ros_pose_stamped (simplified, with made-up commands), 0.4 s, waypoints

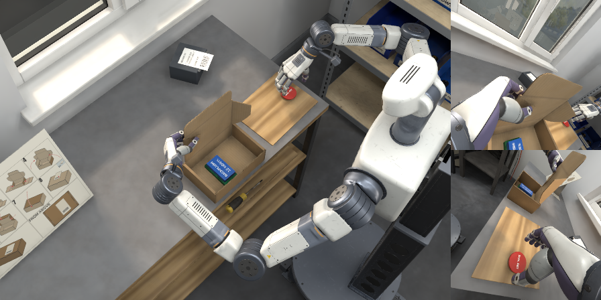R 477 -217 882, 0 0 -100, 35 94 0, 81, tips 15 -1 124, 21 95 126, 4 95 125, -12 95 122, -27 92 108. L 598 219 994, -21 -92 -34, -98 22 0, 4, tips 14 -39 124, 20 -58 125, 5 -58 125, -12 -63 121, -28 -59 109. Base. Camera 8 929 2538, 27 -41 -87, -82 -57 1
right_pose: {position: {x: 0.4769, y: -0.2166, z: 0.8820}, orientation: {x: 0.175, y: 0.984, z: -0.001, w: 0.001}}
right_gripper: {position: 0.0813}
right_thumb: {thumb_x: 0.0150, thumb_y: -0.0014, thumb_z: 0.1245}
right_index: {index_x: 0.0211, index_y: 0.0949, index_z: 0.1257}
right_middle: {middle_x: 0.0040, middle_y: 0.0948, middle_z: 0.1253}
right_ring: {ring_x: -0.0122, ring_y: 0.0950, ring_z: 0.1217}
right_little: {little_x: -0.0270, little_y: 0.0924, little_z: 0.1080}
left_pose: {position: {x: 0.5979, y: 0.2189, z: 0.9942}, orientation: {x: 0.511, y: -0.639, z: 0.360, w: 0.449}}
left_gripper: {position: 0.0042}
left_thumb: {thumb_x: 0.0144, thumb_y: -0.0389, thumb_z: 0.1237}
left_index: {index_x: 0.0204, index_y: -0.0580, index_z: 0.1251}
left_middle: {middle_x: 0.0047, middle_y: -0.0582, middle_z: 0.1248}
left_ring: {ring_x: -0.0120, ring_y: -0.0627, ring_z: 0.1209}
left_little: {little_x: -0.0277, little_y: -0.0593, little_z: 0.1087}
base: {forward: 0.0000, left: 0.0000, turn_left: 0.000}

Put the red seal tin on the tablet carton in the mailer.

right_pose: {position: {x: 0.4847, y: -0.2218, z: 0.8408}, orientation: {x: 0.175, y: 0.984, z: -0.001, w: 0.001}}
right_gripper: {position: 0.0718}
right_thumb: {thumb_x: 0.0150, thumb_y: 0.0036, thumb_z: 0.1245}
right_index: {index_x: 0.0211, index_y: 0.0909, index_z: 0.1257}
right_middle: {middle_x: 0.0040, middle_y: 0.0898, middle_z: 0.1252}
right_ring: {ring_x: -0.0122, ring_y: 0.0900, ring_z: 0.1217}
right_little: {little_x: -0.0280, little_y: 0.0924, little_z: 0.1080}
left_pose: {position: {x: 0.5981, y: 0.2185, z: 0.9933}, orientation: {x: 0.511, y: -0.639, z: 0.360, w: 0.449}}
left_gripper: {position: 0.0000}
left_thumb: {thumb_x: 0.0137, thumb_y: -0.0519, thumb_z: 0.1188}
left_index: {index_x: 0.0204, index_y: -0.0510, index_z: 0.1231}
left_middle: {middle_x: 0.0041, middle_y: -0.0524, middle_z: 0.1226}
left_ring: {ring_x: -0.0120, ring_y: -0.0633, ring_z: 0.1213}
left_little: {little_x: -0.0278, little_y: -0.0594, little_z: 0.1086}
